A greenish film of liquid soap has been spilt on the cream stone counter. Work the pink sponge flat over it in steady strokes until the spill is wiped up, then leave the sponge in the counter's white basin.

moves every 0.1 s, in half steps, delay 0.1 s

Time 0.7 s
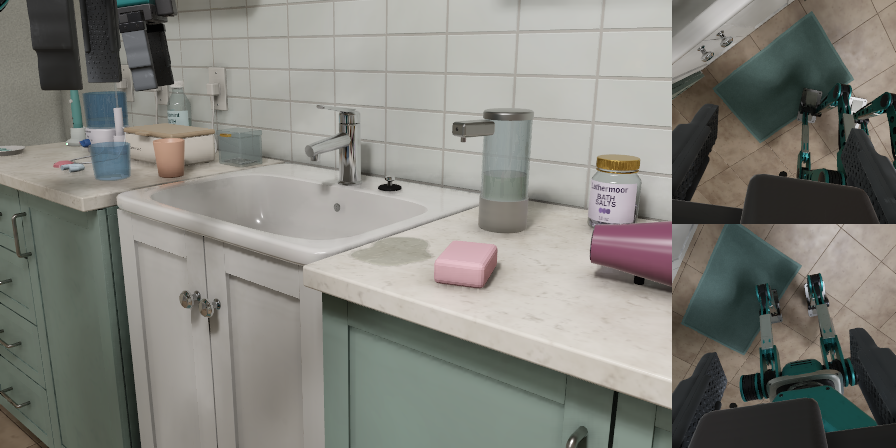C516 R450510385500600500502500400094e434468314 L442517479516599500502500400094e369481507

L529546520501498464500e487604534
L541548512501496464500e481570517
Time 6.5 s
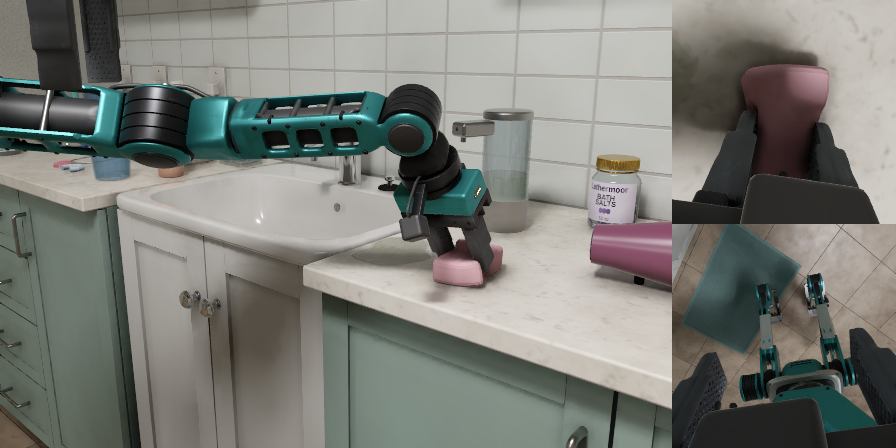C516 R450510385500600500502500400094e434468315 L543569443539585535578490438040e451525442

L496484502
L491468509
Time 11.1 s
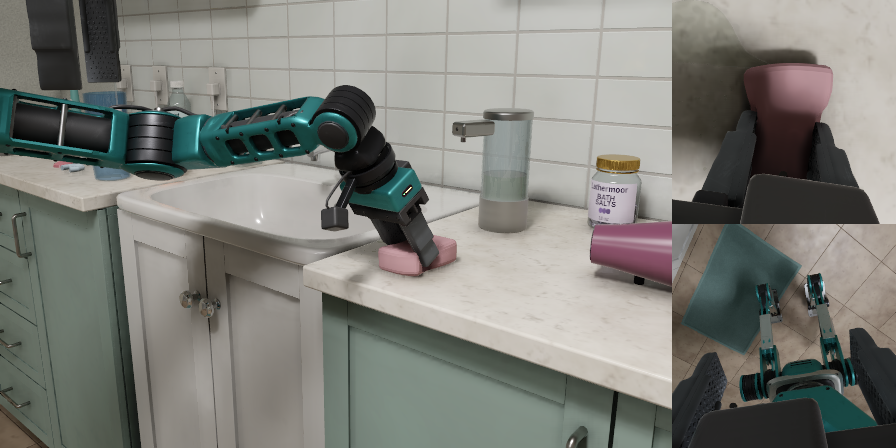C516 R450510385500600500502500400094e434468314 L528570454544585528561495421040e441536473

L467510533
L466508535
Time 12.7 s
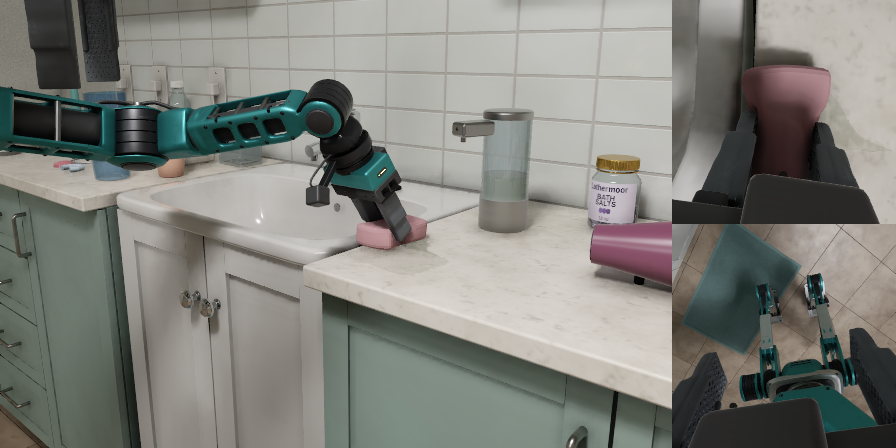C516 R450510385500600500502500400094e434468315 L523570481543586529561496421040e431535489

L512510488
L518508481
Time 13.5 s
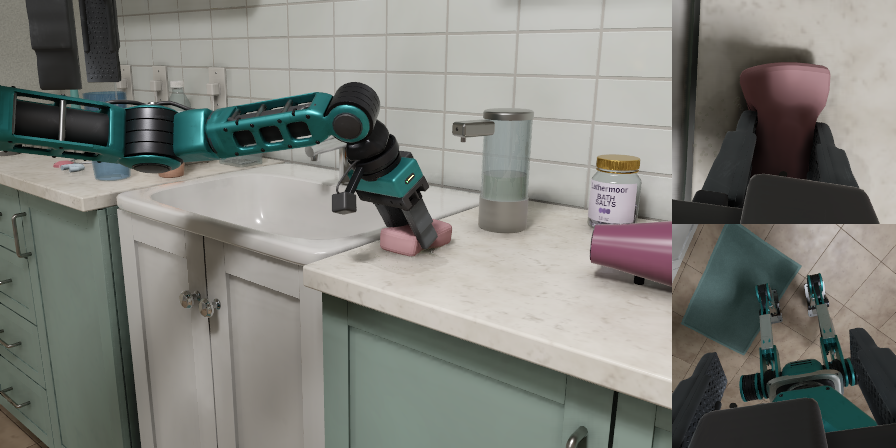C516 R450510385500600500502500400094e434468315 L532571473543586529562496421040e438534479

L526502471
L522482477
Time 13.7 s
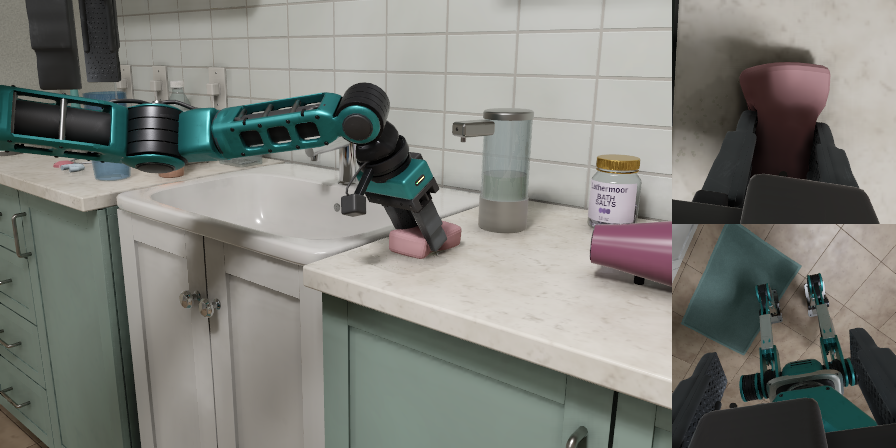C516 R450510385500600500502500400094e434468315 L535571470543586529562496421040e441533475

L520466480
L529472472
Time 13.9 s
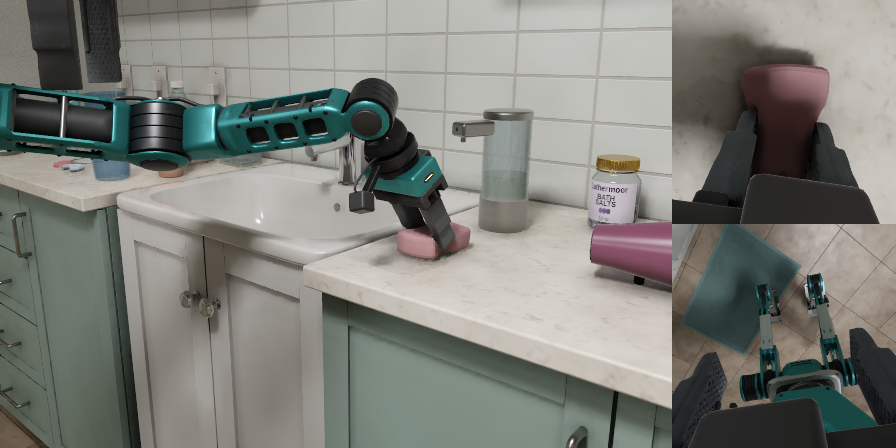C516 R450510385500600500502500400094e434468315 L537568468542586529561496421040e443532472

L534492465
L527522472
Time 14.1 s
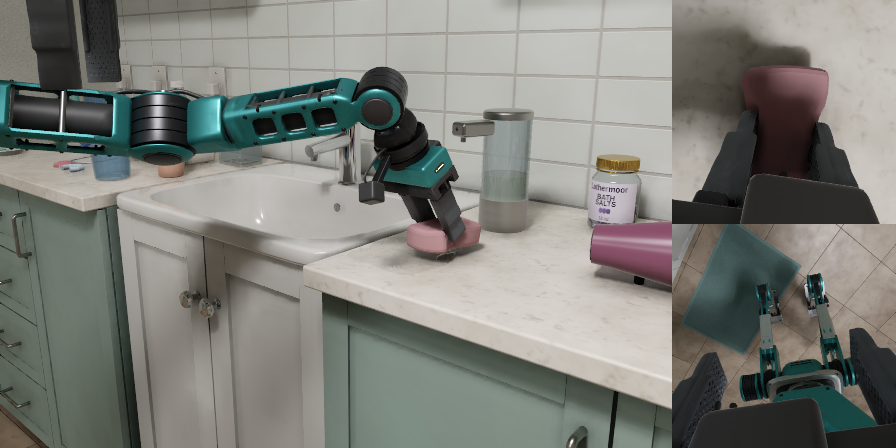C516 R450510385500600500502500400094e434468315 L541566463542586529561496421040e447528463

L512538488
L502530499
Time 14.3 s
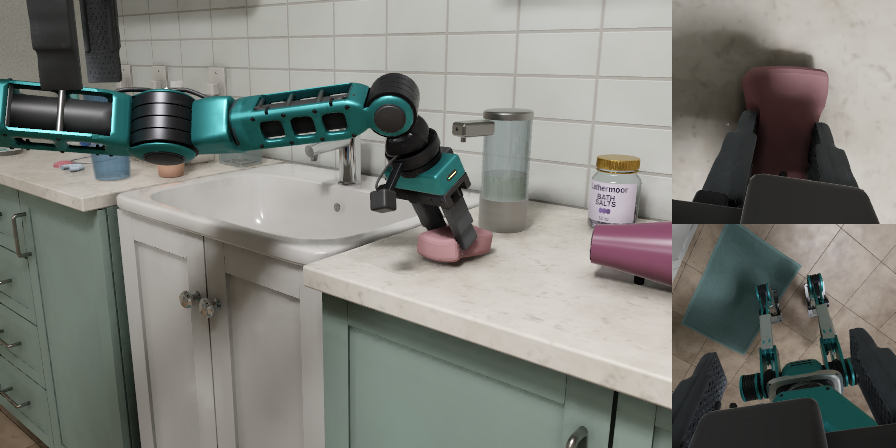C516 R450510385500600500502500400094e434468315 L543569462542586529562496421040e447528461

L497514503
L494512507
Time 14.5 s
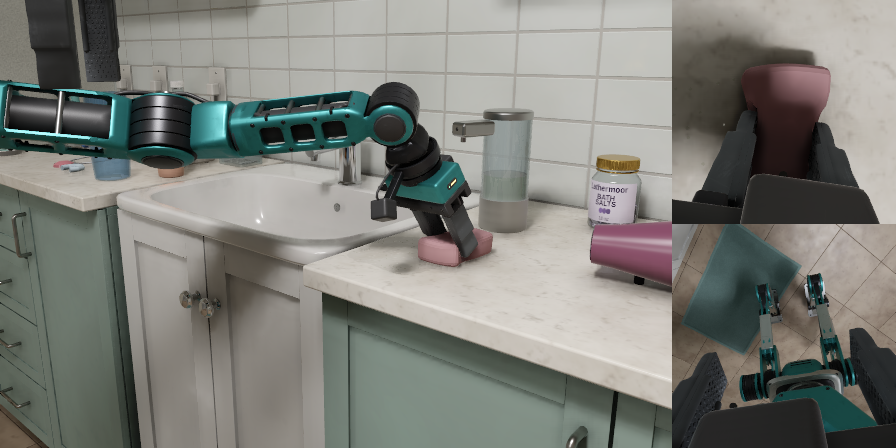C516 R450510385500600500502500400094e434468314 L543570462543585529561496421040e447529461

L491510509
L486508513
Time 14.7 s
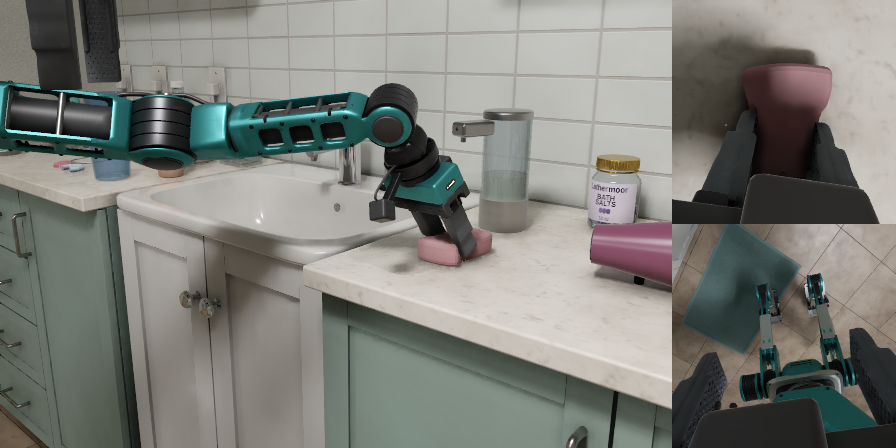C516 R450510385500600500502500400094e434468314 L542570462544585529561495421040e447530462

L481508517
L478508523
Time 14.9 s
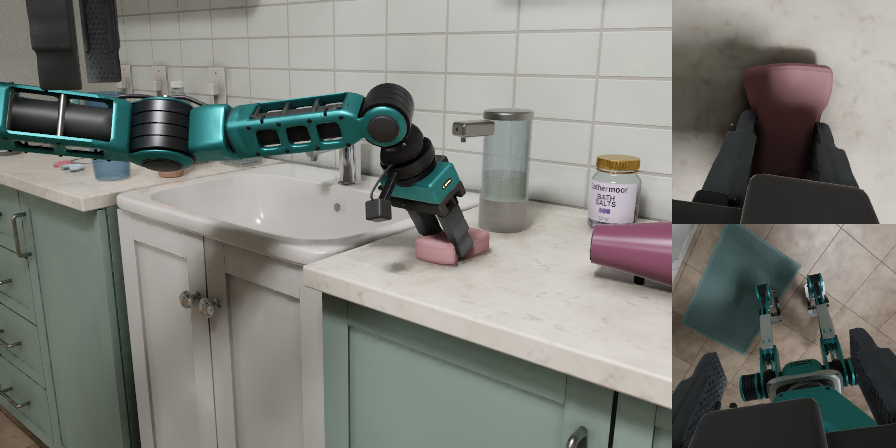C516 R450510385500600500502500400094e434468314 L541570464544585529561495421040e446531465

L474508529e481508541
L468510532e478508547
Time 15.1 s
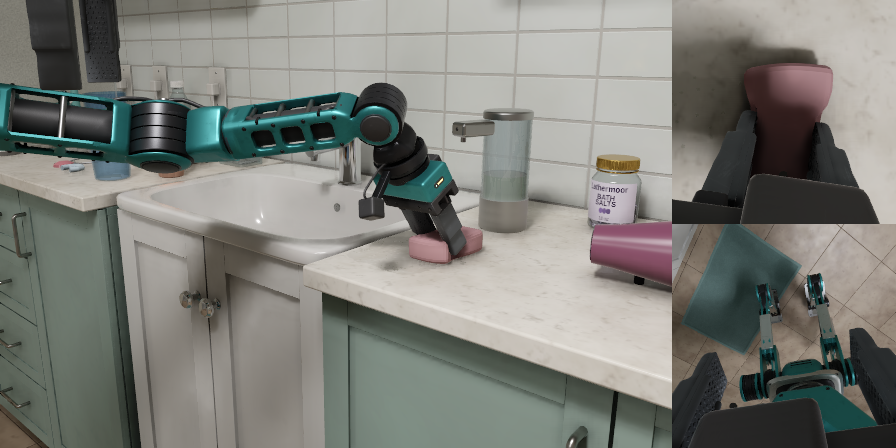C516 R450510385500600500502500400094e434468314 L539570465544585528561495421040e445532467

L465510534
L464508536
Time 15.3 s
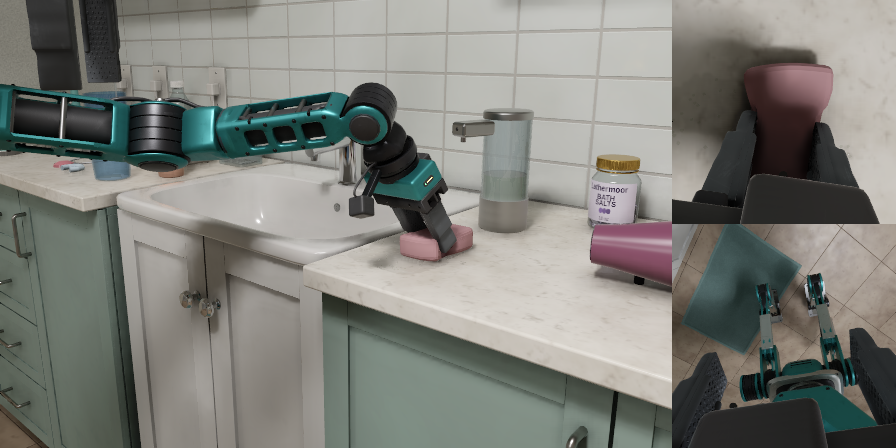C516 R450510385500600500502500400094e434468314 L536570468544585529561495421040e442532472

L465508538
L464510536
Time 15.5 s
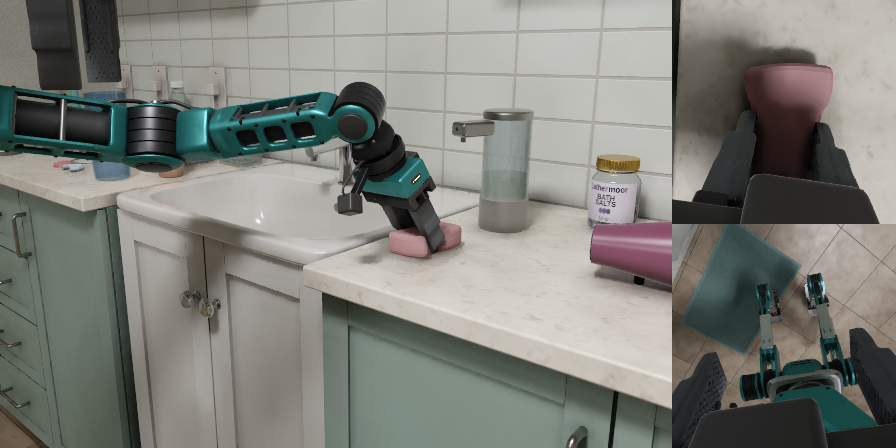C516 R450510385500600500502500400094e434468315 L533570472544585528561495421040e440533477

L464508536
L462508537
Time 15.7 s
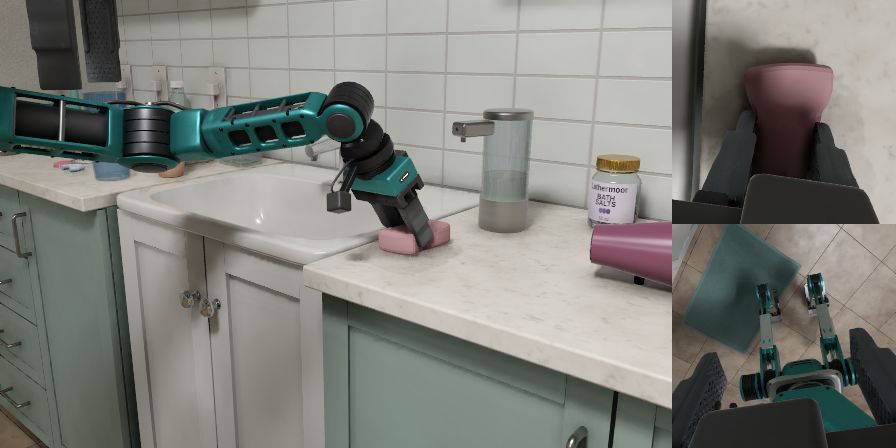C516 R450510385500600500502500400094e434468315 L528570476544585528561495421040e435535483

L465508534
L477510521
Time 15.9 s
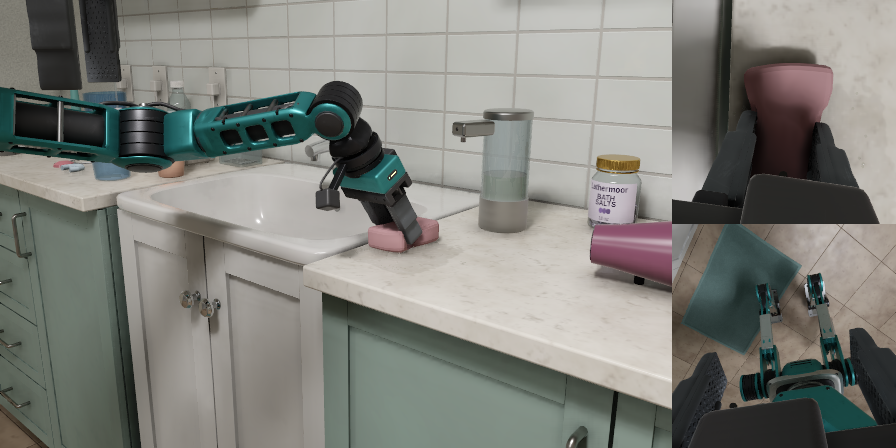C516 R450510385500600500502500400094e434468315 L526570479544585528561495421040e433535486

hold
hold
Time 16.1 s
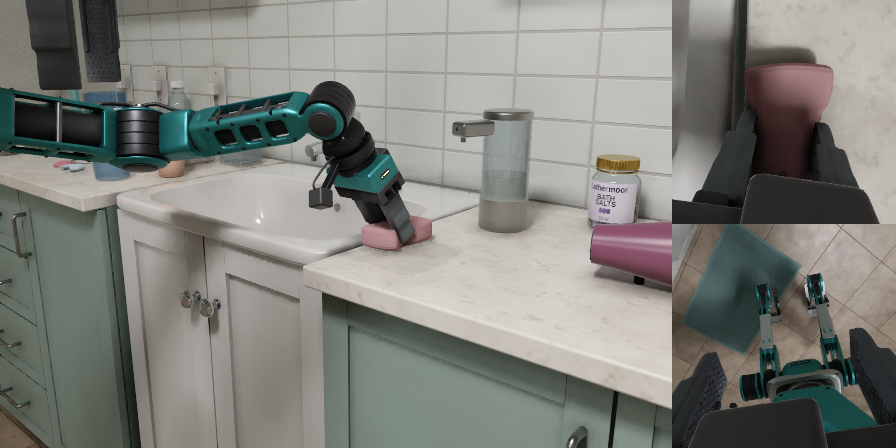C516 R450510385500600500502500400094e434468315 L524571480544585528561495421040e431536488

hold
hold
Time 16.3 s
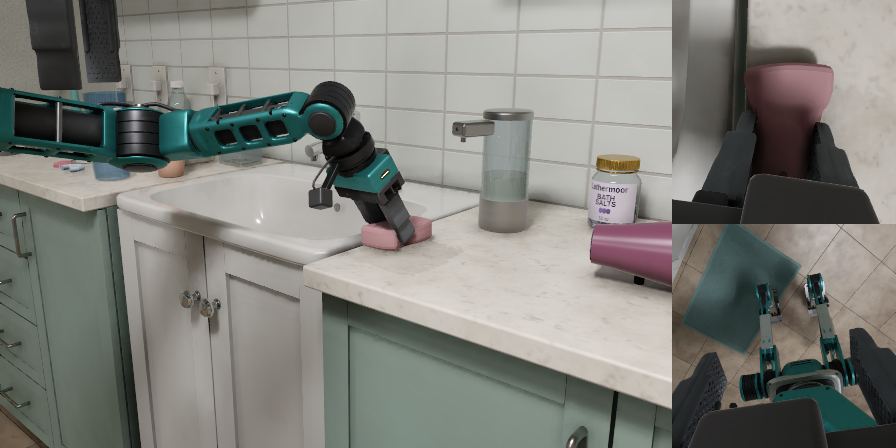C516 R450510385500600500502500400094e434468315 L524571480544585528561495421040e431536488

hold
hold
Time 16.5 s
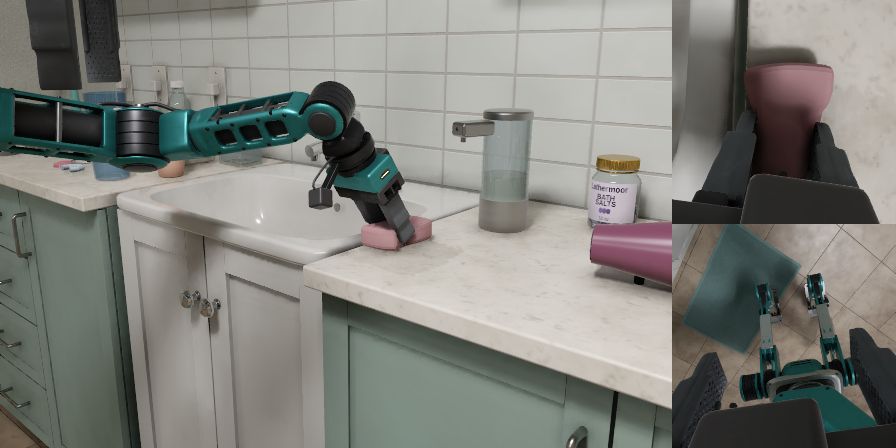C516 R450510385500600500502500400094e434468315 L524571480544585528561495421040e431536488

hold
hold
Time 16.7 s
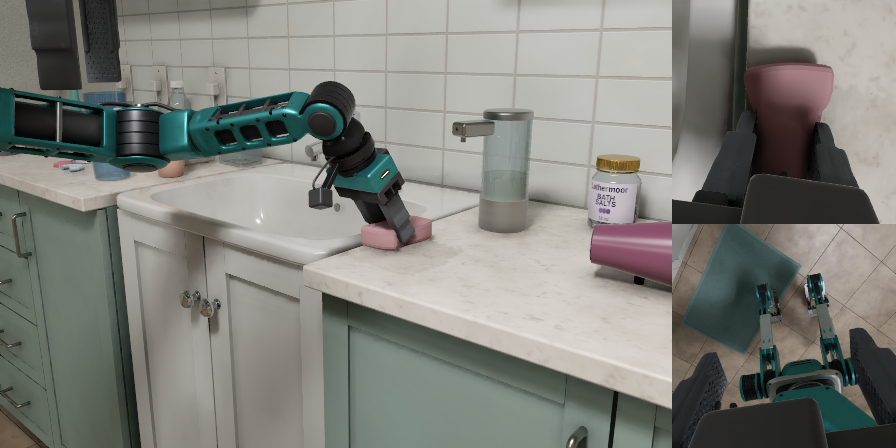C516 R450510385500600500502500400094e434468315 L524571480544585528561495421040e431536488

hold
hold
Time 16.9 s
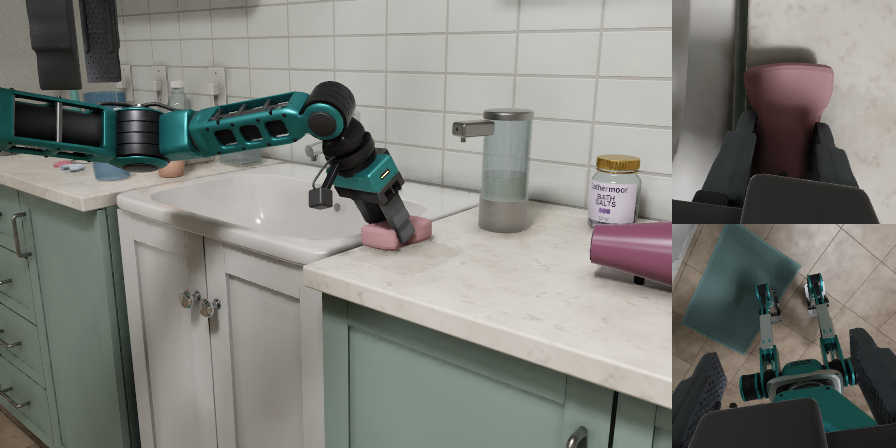C516 R450510385500600500502500400094e434468315 L524571480544585528561495421040e431536488

hold
L495490509
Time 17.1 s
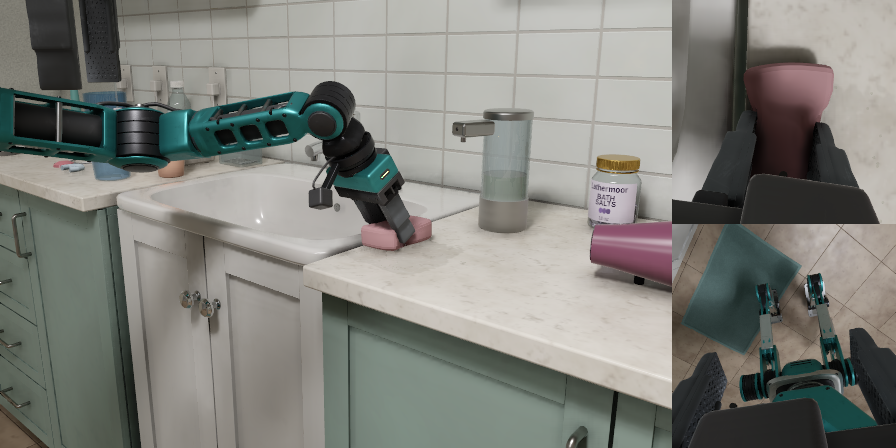C516 R450510385500600500502500400094e434468315 L524571480544585528561495421040e431536488

L493472514
L489452529
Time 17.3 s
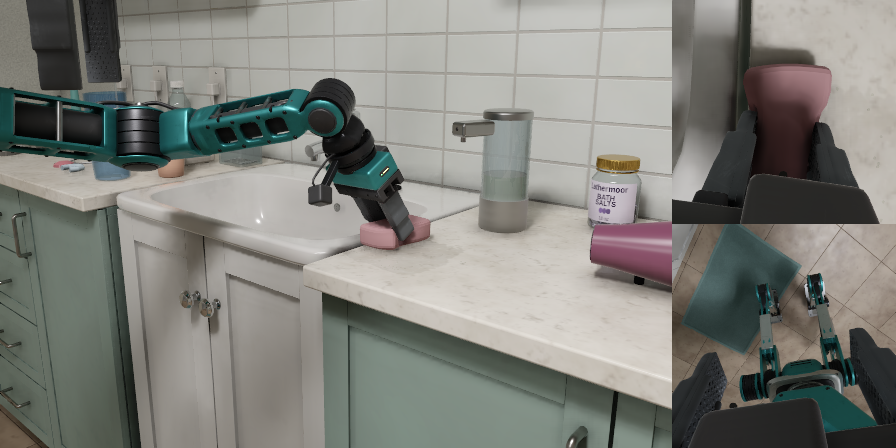C516 R450510385500600500502500400094e434469315 L524568482543586529561496421040e431534489

L483442545
L476462568499500503500
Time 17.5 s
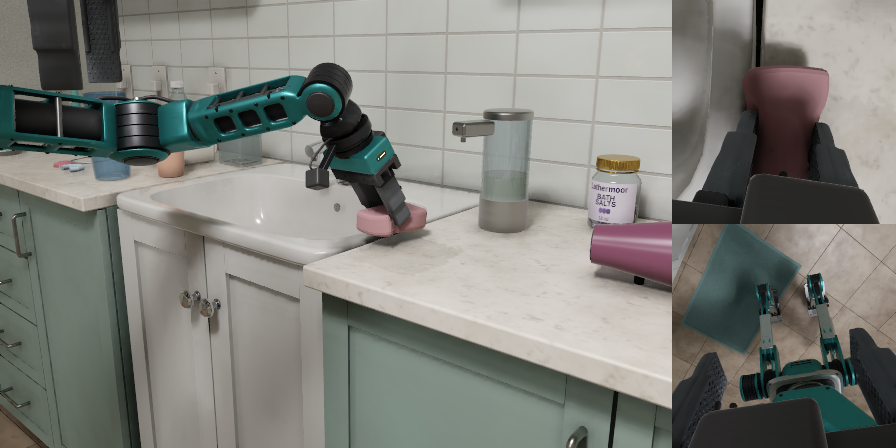C516 R450510385500600500502500400094e434468315 L522561486543586529561496421040e430532491

L473488585499502503500
L470502595498502501500e457490541
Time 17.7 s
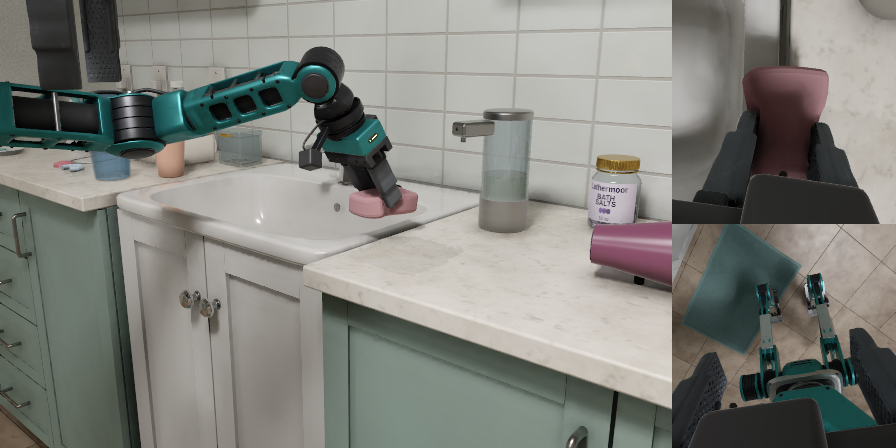C516 R450510385500600500502500400094e434468315 L520560493542586528561496421040e428531493

L469502595498502501500e458486539
L469500595499502503500
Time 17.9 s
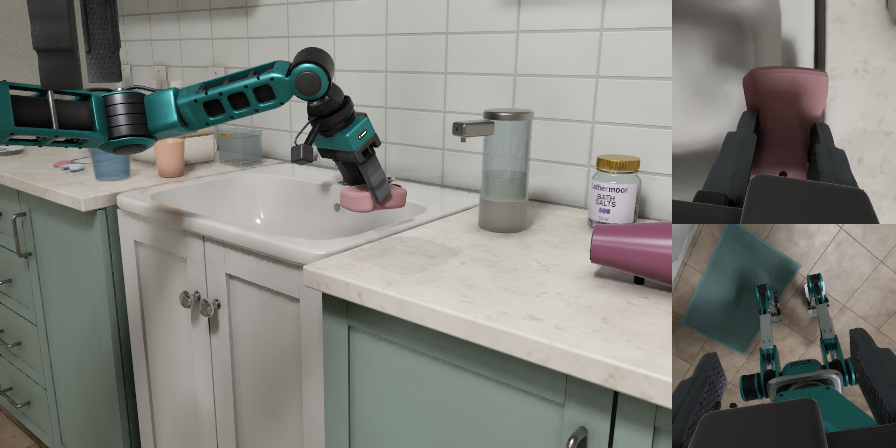C516 R450510385500600500502500400094e434469315 L517560504542587527561496421040e424530497

L470502593499502503500
L470504595499502503500
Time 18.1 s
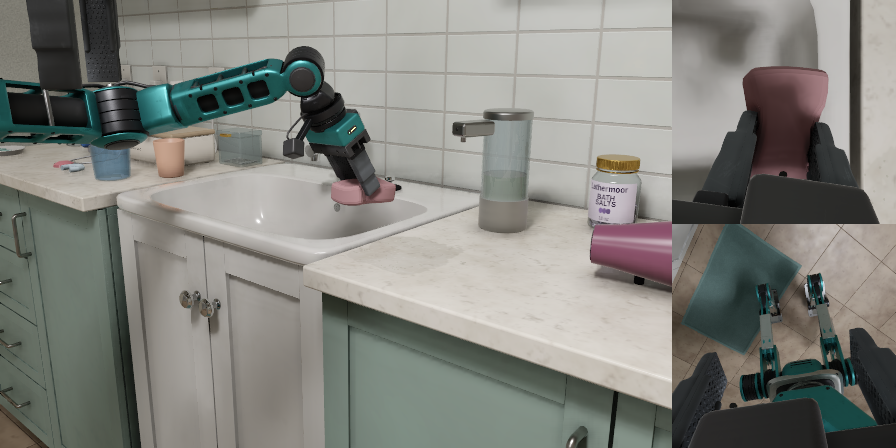C516 R450510385500600500502500400094e434468315 L513560514541587527560496420039e420529501

L470504595498502501500
L471516590498502501500
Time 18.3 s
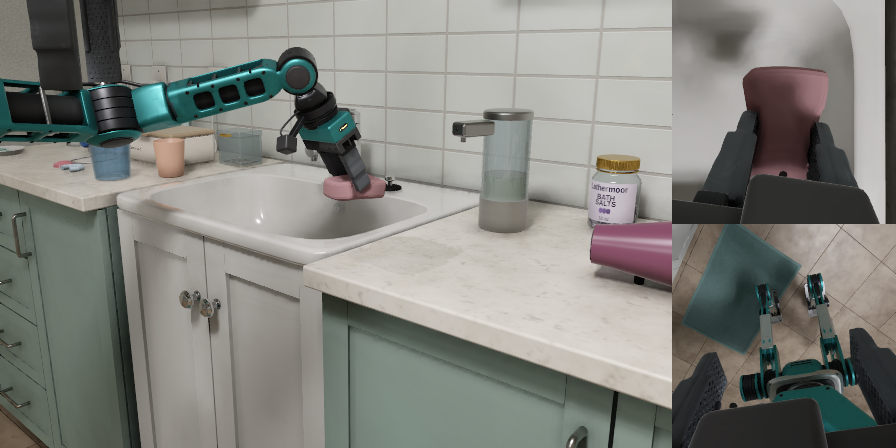C516 R450510385500600500502500400094e434468315 L510561525541588526559496420039e417528503

L474532582
L483560558499500503500
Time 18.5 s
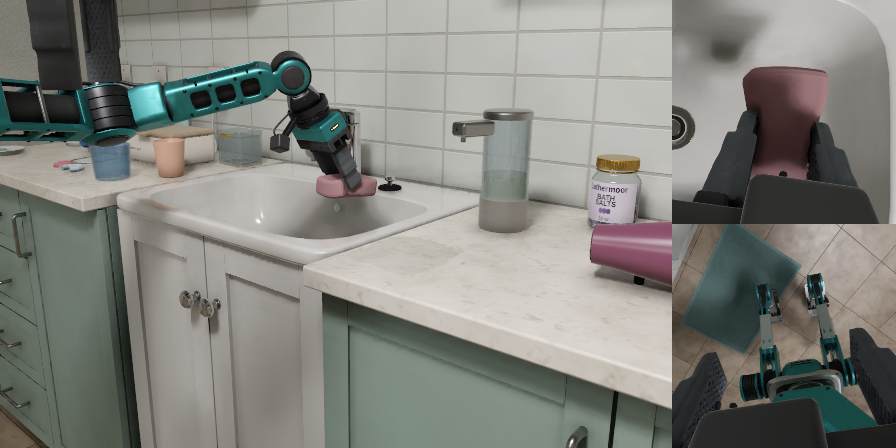C516 R450510385500600500502500400094e434468315 L506564536541588525559496419039e414528505

L490584531
L495596513
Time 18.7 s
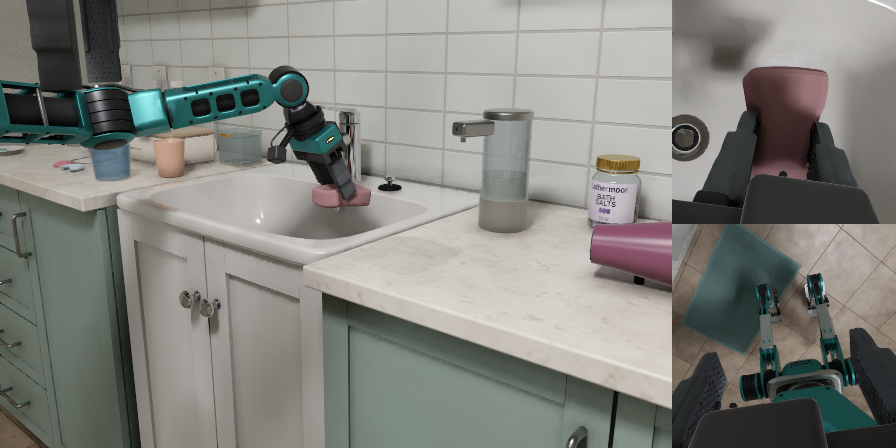C516 R450510385500600500502500400094e434468315 L505573540540588524559496419039e413531504

L497598503
L501596497
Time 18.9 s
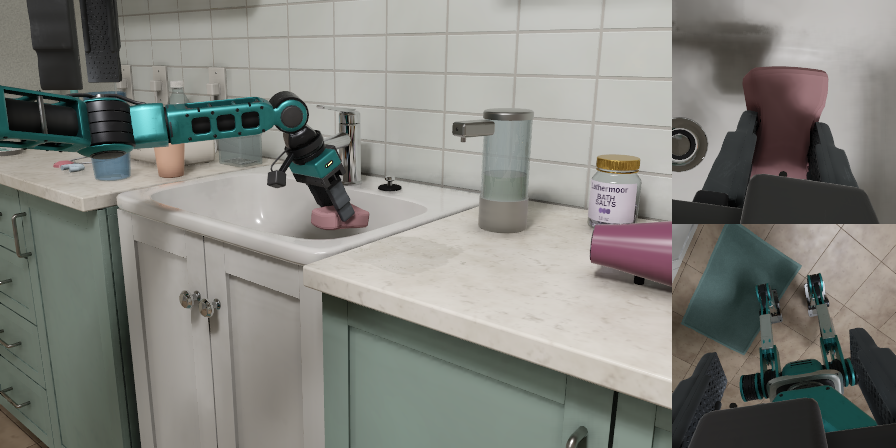C516 R450510385500600500502500400094e434468315 L505584541540588524559496419039e413535503

L502592499
L500574500
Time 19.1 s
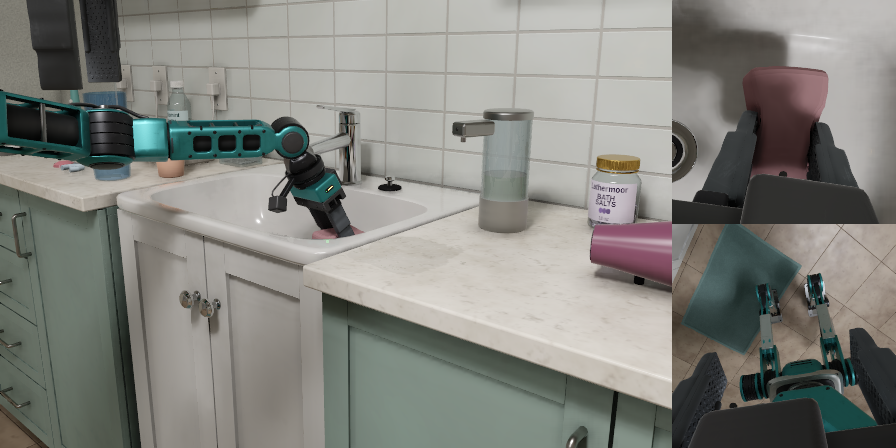C516 R450510385500600500502500400094e434468315 L505592541540588524559496419039e414537503

L498554501
L500534500e503504492
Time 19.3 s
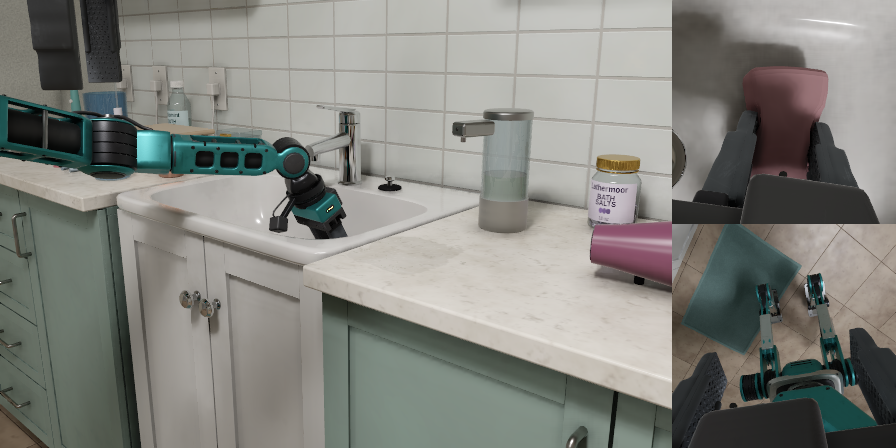C516 R450510385500600500502500400094e434468315 L505599541540588524559496419039e415540501

L499522498
L500508500
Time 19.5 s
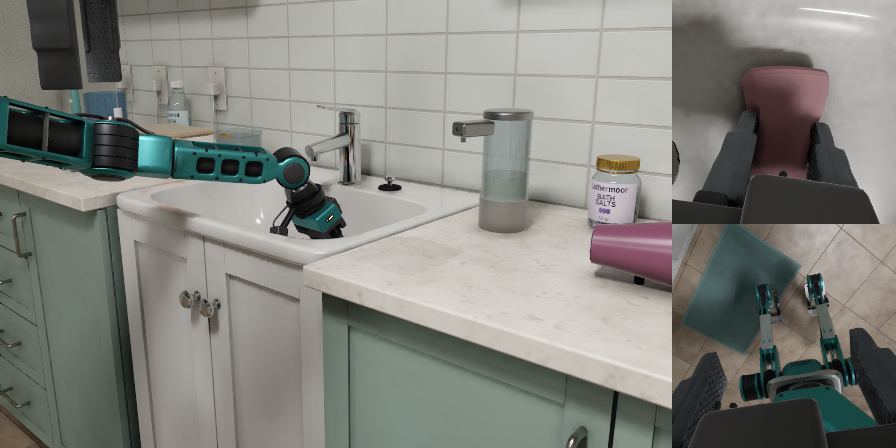C516 R450510385500600500502500400094e434468315 L505603541540588525559496419040e416541500

hold
L500502500
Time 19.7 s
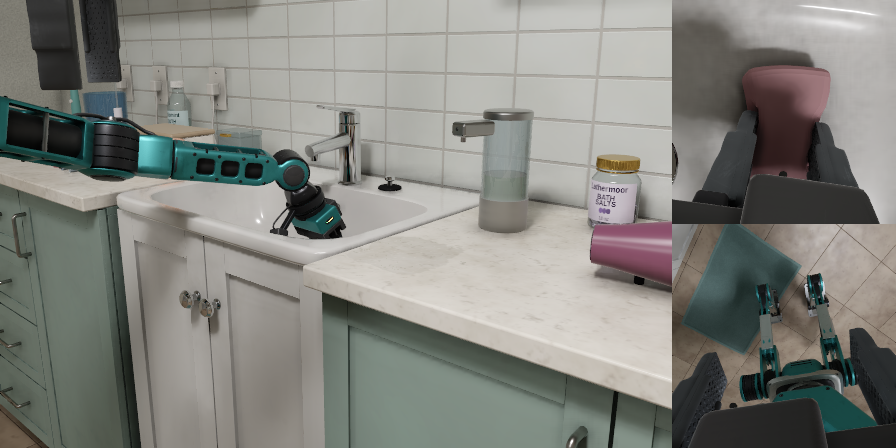C516 R450510385500600500502500400094e434468314 L505603541540588524559496419040e416541500

hold
L500502500500502500532
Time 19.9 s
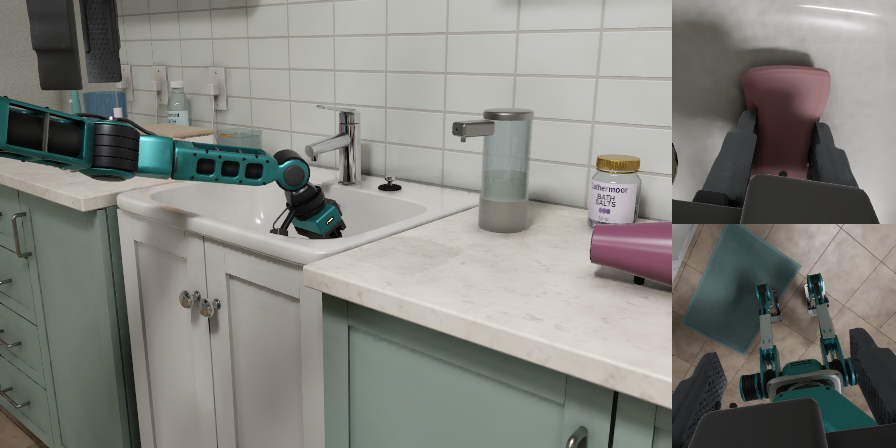C516 R450510385500600500502500400094e434468315 L505603541540588524559496419040e416541499

hold
L500500500500500500500
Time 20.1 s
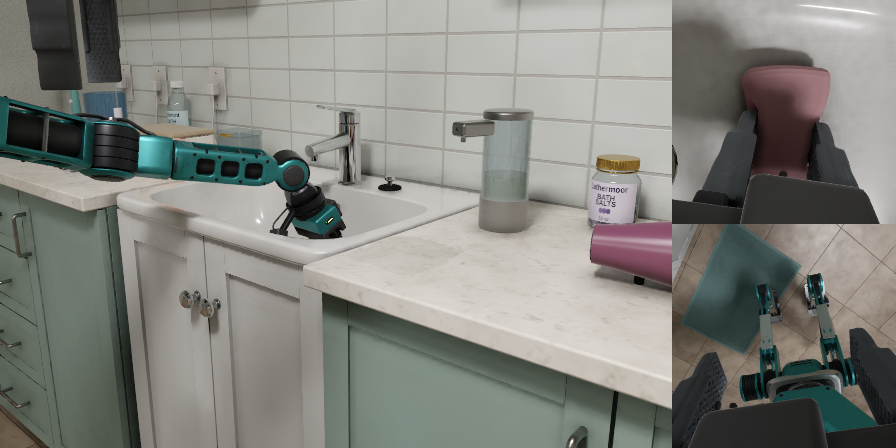C516 R450510385500600500502500400094e434468315 L505604541540588524558496419052e416541500

L500500500
hold
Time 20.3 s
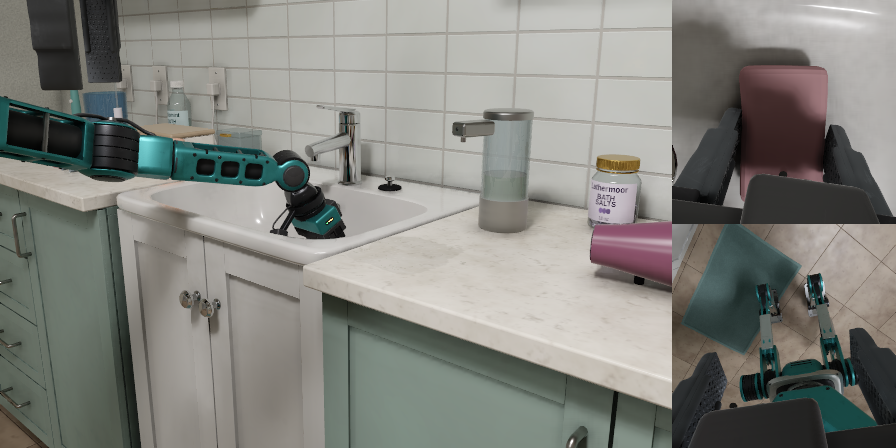C516 R450510385500600500502500400094e434468315 L505604541540588524558496419066e416541500

hold
L500498500500500500522
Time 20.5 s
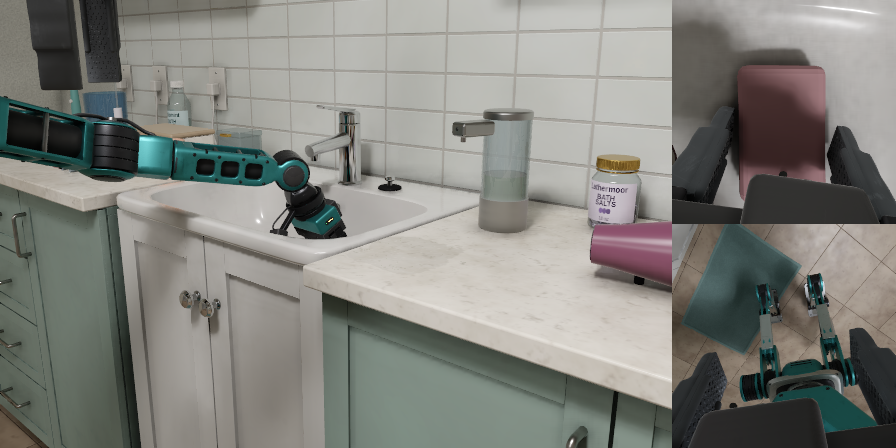C516 R450510385500600500502500400094e434468315 L505604541540588524558496419072e416541500

L500484500
L500464500
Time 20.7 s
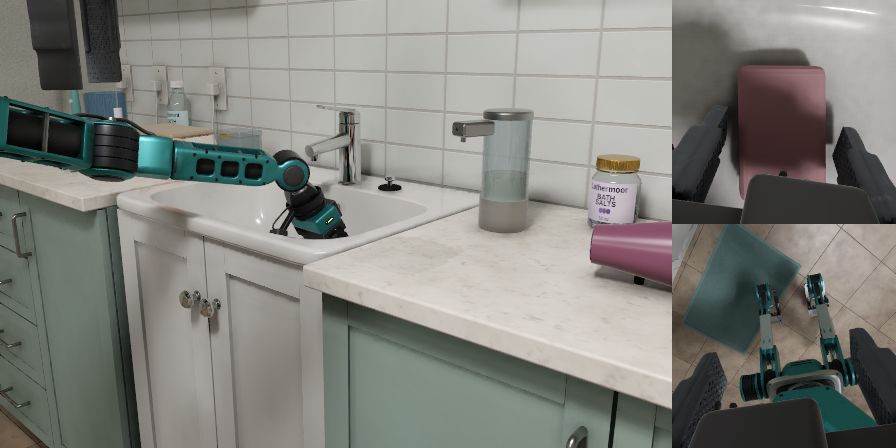C516 R450510385500600500502500400094e434468315 L505602541540588524558496419089e416541500

L500438500
L500416500
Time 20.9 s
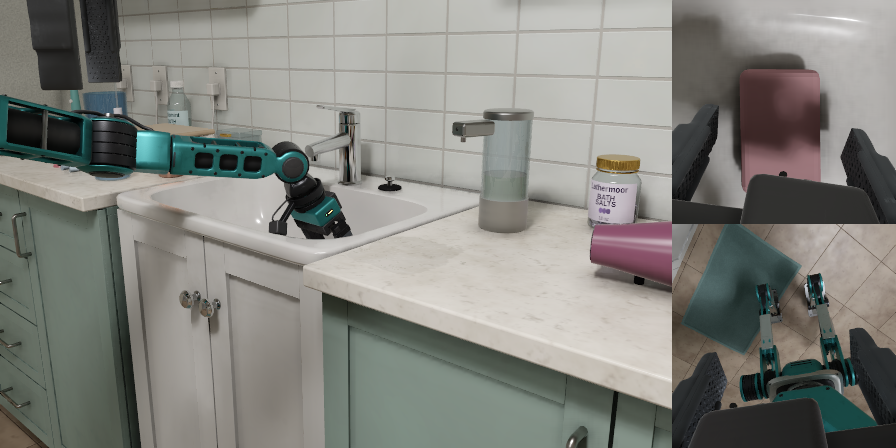C516 R450510385500600500502500400094e434468315 L505596541540588524558496419094e414539502

L500406500
L499404498
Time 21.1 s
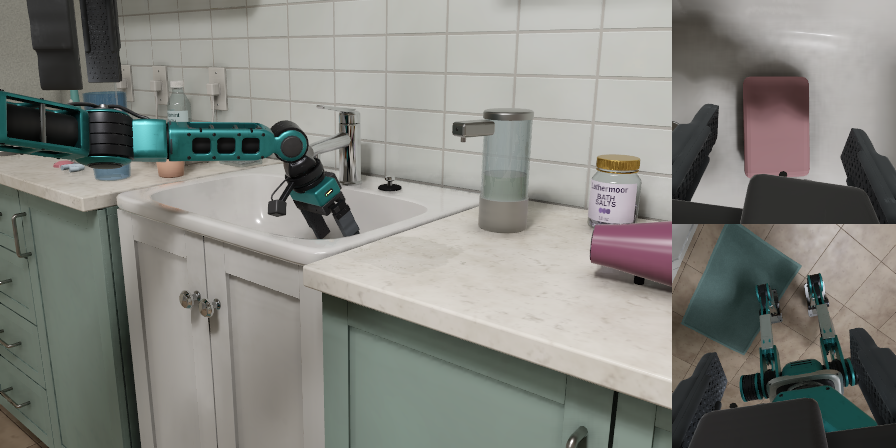C516 R450510385500600500502500400094e434468315 L505586541540588524558496419094e413535504

L495406494
L488408488
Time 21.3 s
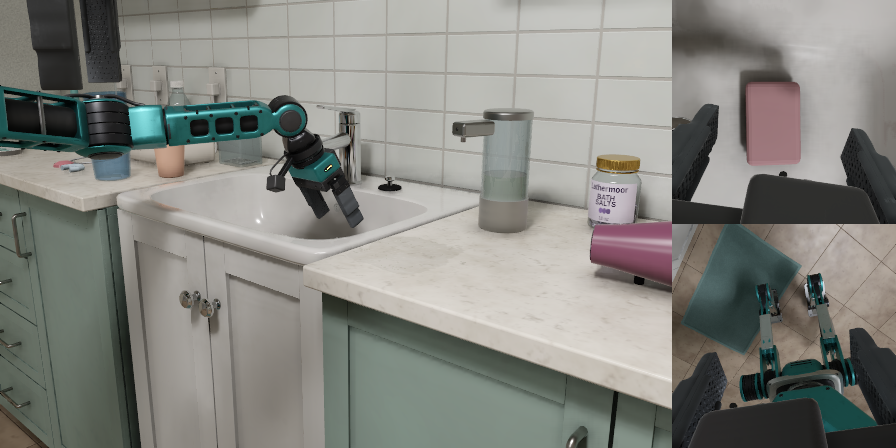C516 R450510385500600500502500400094e434468315 L504575540540588524558496419094e412532505

L477414478
L471422469
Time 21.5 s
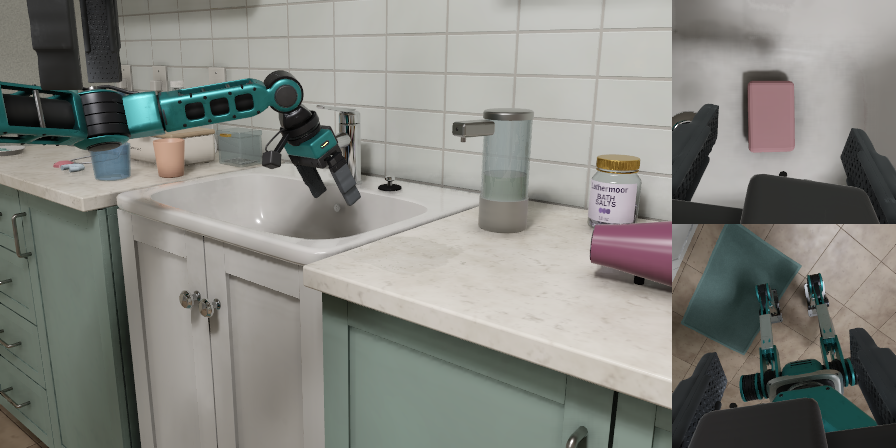C516 R450510385500600500502500400094e434468315 L503568539540588524558496419094e411530506

L477442473
L485462481
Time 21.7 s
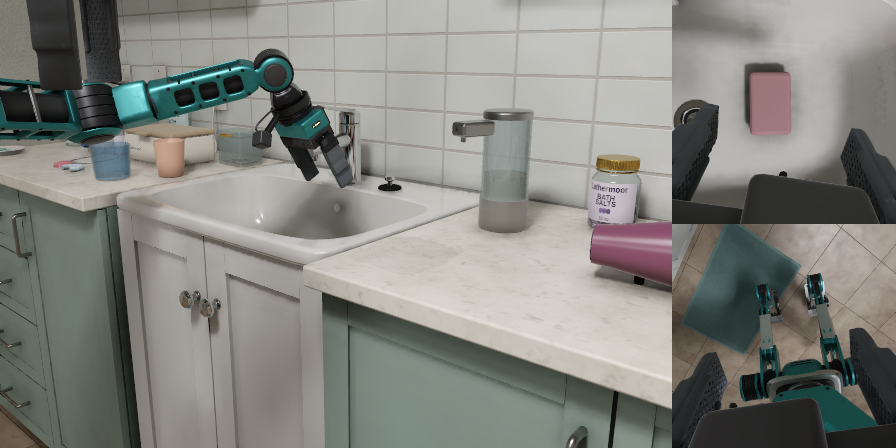C516 R450510385500600500502500400094e434468315 L499559535541588525558496419094e407528508

L491484491
hold
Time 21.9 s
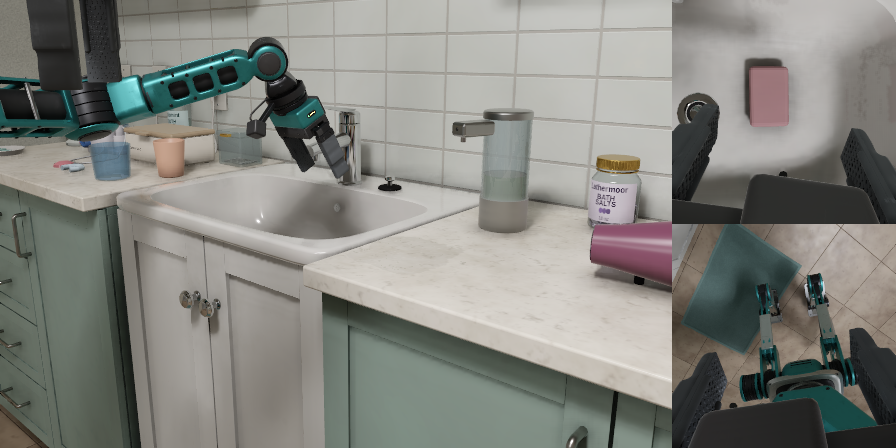C516 R450510385500600500502500400094e434468315 L498556534540588524558496419094e406526509

hold
hold
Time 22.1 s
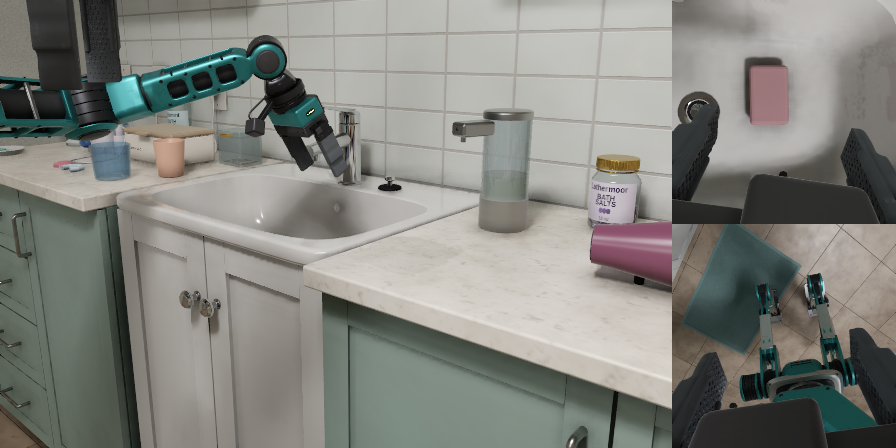C516 R450510385500600500502500400094e434468315 L498556534540588524558496419094e405526509

hold
hold
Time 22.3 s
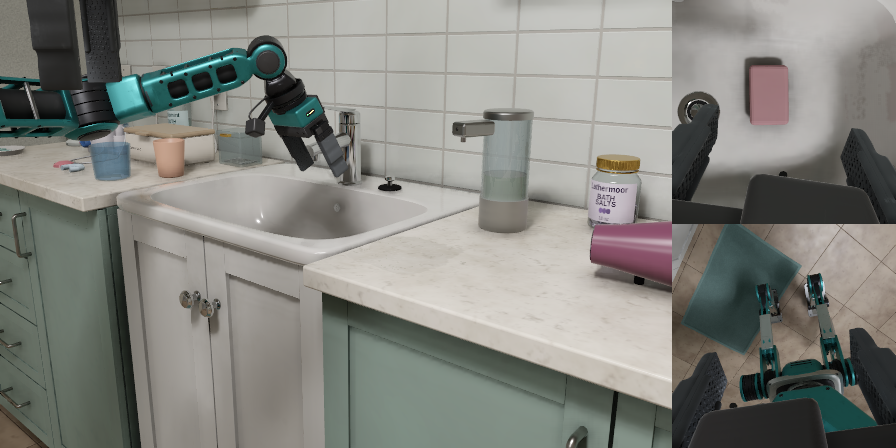C516 R450510385500600500502500400094e434468315 L498556534540588524558496419094e405526509

hold
hold
